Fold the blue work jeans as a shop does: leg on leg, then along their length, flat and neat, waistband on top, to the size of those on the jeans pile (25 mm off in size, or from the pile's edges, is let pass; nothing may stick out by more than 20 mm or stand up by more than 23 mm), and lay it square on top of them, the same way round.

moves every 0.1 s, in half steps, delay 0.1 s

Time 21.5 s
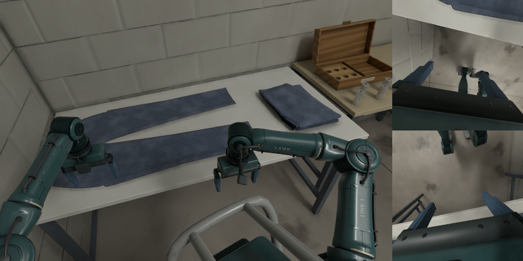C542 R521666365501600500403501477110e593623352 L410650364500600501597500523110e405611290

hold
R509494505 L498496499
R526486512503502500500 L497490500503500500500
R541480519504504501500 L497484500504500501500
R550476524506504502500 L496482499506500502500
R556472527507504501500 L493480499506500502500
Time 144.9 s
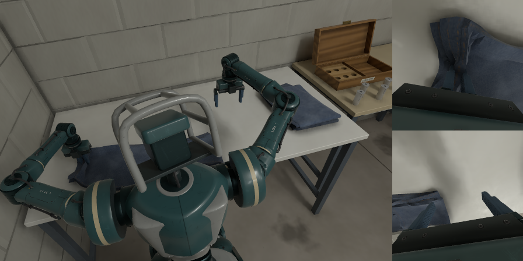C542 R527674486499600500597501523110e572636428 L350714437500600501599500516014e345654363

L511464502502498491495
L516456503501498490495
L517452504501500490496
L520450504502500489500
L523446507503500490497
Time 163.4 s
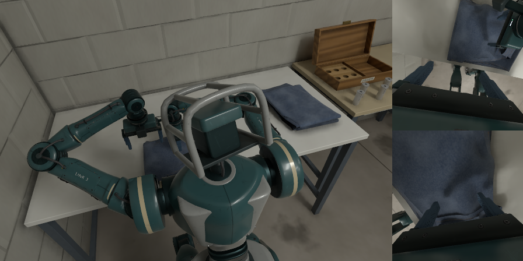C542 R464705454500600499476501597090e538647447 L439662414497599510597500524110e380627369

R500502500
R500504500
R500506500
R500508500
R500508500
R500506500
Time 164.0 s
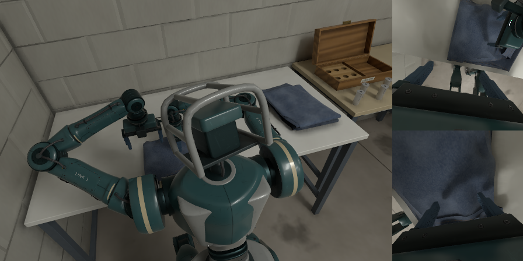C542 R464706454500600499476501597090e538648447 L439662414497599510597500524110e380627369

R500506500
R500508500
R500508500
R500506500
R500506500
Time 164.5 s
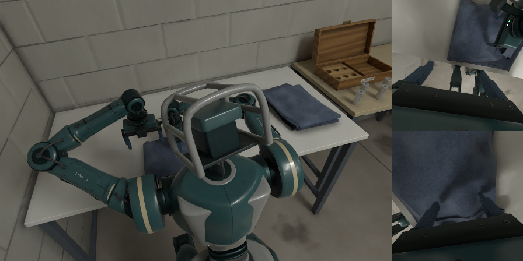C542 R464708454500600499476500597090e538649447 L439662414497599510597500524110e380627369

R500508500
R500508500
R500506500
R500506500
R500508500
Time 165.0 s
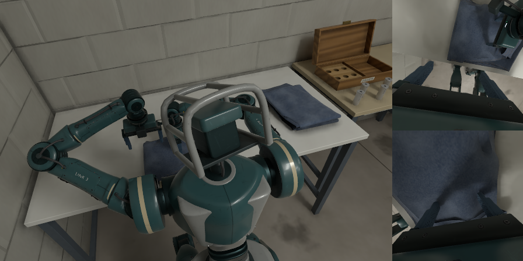C542 R464710454500600499476501597090e538650447 L439662414497599510597500524110e380627369

R500508500
R500506500
R500506500
R500508500
R500508500e500498500
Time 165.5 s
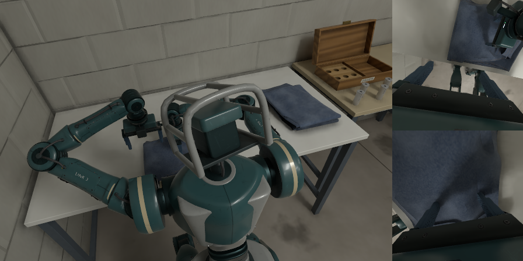C542 R464712454500600499476501597090e538651447 L439662414497599510597500524110e380627369

R500508500e498492499
R500508500e500500500
R500500500
hold
hold
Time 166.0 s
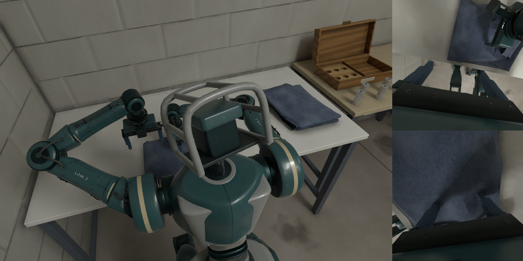C542 R464713454500600499476501597090e538650447 L439662414497599510597500524110e380626369

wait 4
R502498501
R504496501
R515496505
R526498506
R532498509
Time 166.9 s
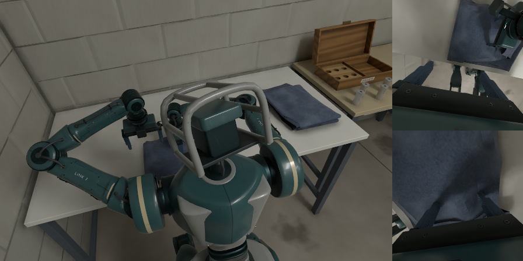C542 R466712455500600499476501597090e540650448 L439662414497599510597500524110e380627369

R532500509
R532500509
R532500509
R532500509
R532500509
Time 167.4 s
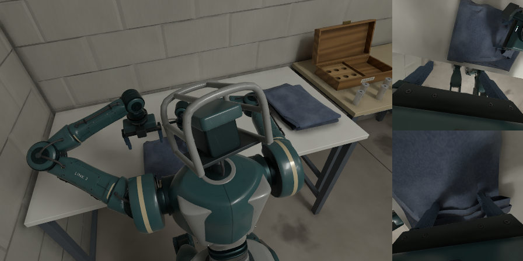C542 R474712457500600499476500597090e548649449 L439662414497599510597500524110e380627369

R532500506
R530500508501500498500
R532500509
R532500509500500500500
R533500507
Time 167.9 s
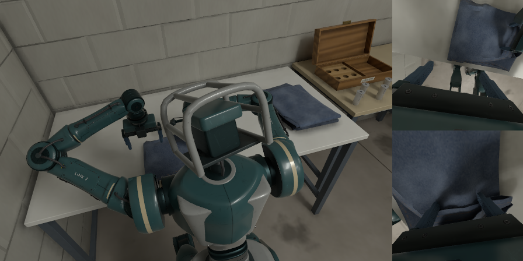C542 R483712459500600500476500597090e556649450 L439662414497599510597500524110e380627369

R533500507
R532500509
R532500509
R530498508
R530498508
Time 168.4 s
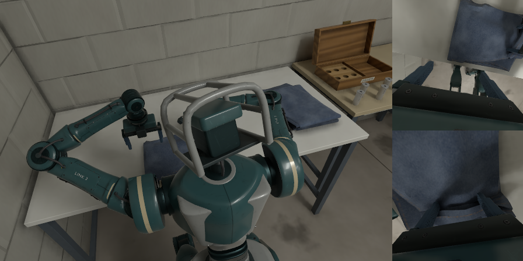C542 R492711461500600500476500597090e565649450 L439662414497599510597500524110e380627369

R530498508
R532498509
R532498509
R532498509
R532498509
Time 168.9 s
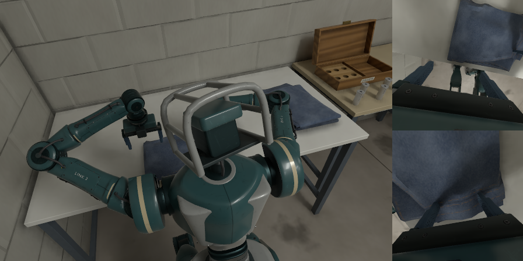C542 R500711463500600500476500597090e573649449 L439662414497599510597500524110e380627369

R530498508
R519498503e514494496
Re504494498
R500500500
hold
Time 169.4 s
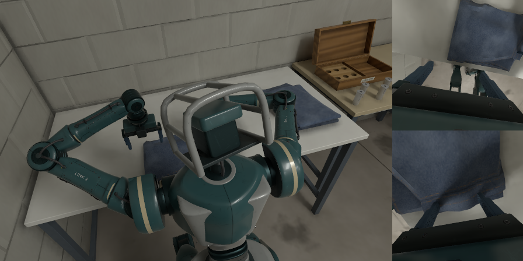C542 R505710464500600500476500597090e578648448 L439662414497599510597500524110e380627369

R502500501
R513502503
R523502507
R529504506
R529502506
R529502509
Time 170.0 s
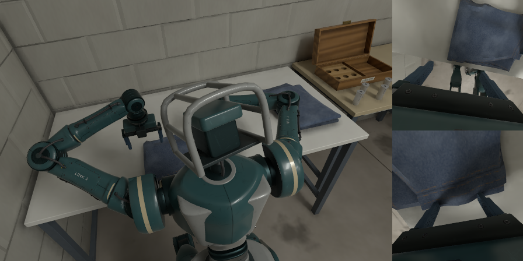C542 R510711465500600500476500597090e582648447 L439662414497599510597500524110e380627369

R529502509
R529498506
R526490506
R523474507
R519458506
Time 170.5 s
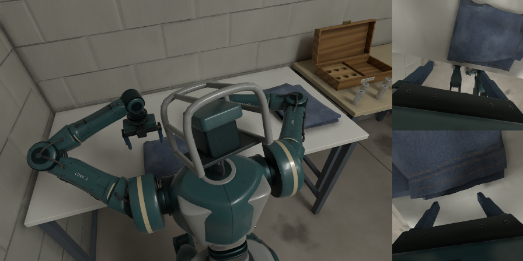C542 R517709467500600500476500597090e588648445 L439662414497599510597500524110e380627369

R513436503
R509418502e505458491
R504408501
R500410500
R500424500
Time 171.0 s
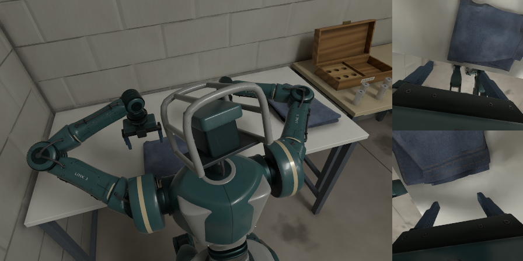C542 R520689468500600500476500597090e591640442 L439662414497599510597500524110e380627369

R500440500
R500466500
R500488500
hold
hold
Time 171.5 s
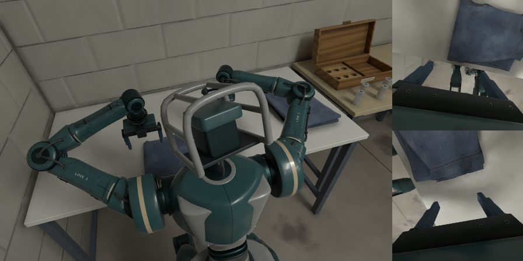C542 R520679468500600499476501597090e589635441 L439662414497599510597500524110e380627369

R481502492500500500505 L494500498
R462502483 L490500497
R449502477 L484500494
R446504474 L482500493
R440506472 L482500493
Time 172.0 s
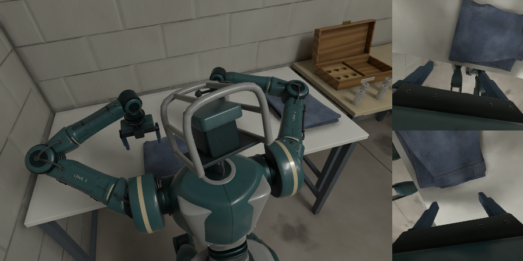C542 R512679464500600500476500597095e584634443 L437662413497599510597500524110e379628367

R435508471 L480500493
R432512468e445490509 L478500492
R432514468 L477500490
R434516467 L477500490
R434520467 L475500492
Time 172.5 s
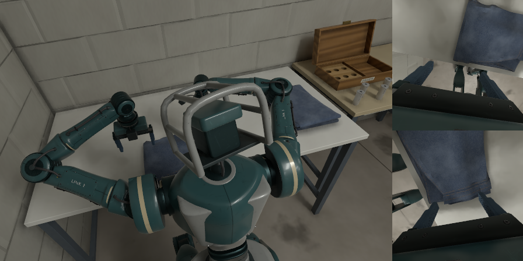C542 R494682456500600500477500597095e570633446 L431662410498599510597500524110e376631363

R435522468 L475500492
R439522469 L477500490
R444526470503498500500 L477500490
R448532471 L478500492
R452540472500500500500 L478500492
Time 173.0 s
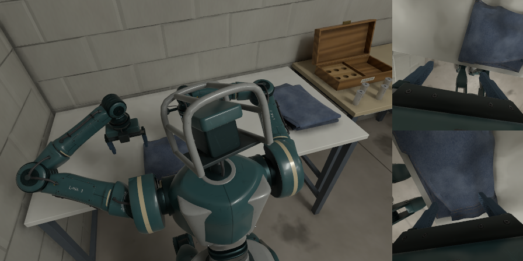C542 R477688448500600501476499597095e554634447 L424662408497599510597500524110e374635357

R457546476 L480500493
R462548480 L481500494
R467548480 L481500494
R472542484 L484500494
R478538486 L488500495
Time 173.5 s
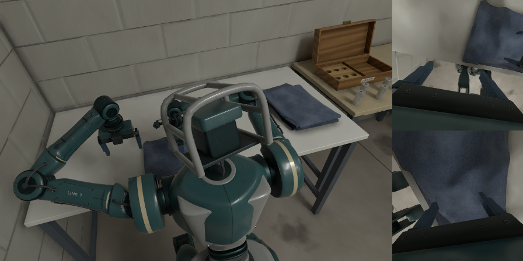C542 R467701442501600501476500597095e542639447 L419662406497599510597500524110e373638353

R487522491 L493500496
hold
R500500500
hold
hold
R500504500
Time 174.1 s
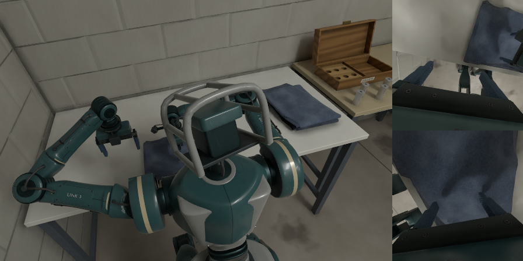C542 R464705441500600501476499597095e539642447 L418662406497599510597500524110e372639351

R500508500
R500512500
R500512500
R500512500
R500512500
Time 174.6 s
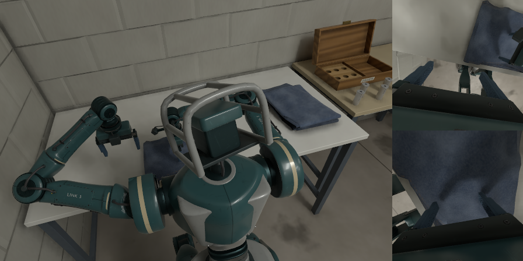C542 R464707441500600501476500597095e539643447 L418662406497599510597500524110e372639351

R500512500
R500512500
R500510500
R500510500
R500508500
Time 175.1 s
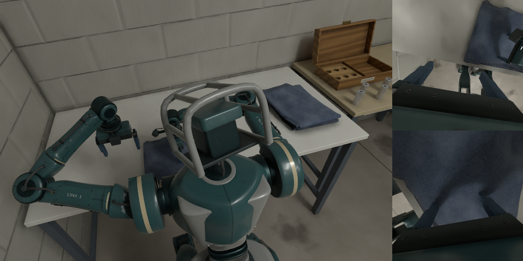C542 R464710441500600501476499597095e539645447 L418662406497599510597500524110e372639351

R500508500
R500510500
R500512500
R500510500
R500510500
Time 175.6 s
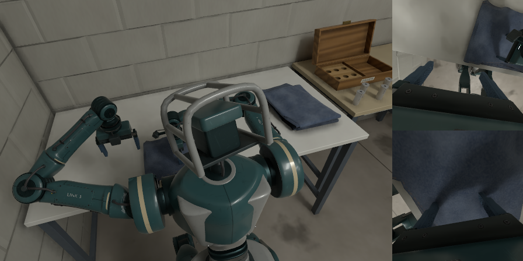C542 R464712441500600501476499597095e538646447 L418662405497599510597500524110e372639351

R500514500
R500514500
R500498500
hold
hold
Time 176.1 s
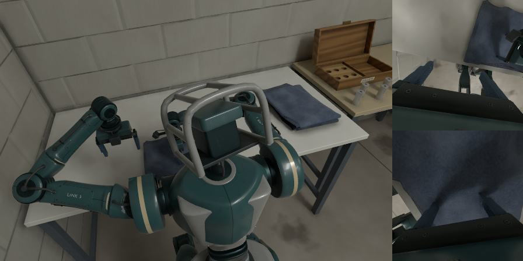C542 R464712441500600501476499597095e538646447 L418662405497599510597500524110e372639351

hold
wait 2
R501506498
R501512498
R500516500
R500516500
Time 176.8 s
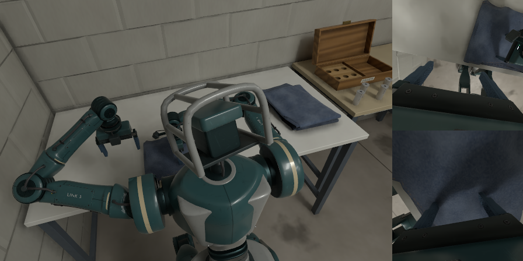C542 R464713441500600501476499597095e538646447 L418662405497599510597500524110e372639351

R501518498
R501518498
R501520498
R500522500
R503522500497496500500
R506522502497490500500
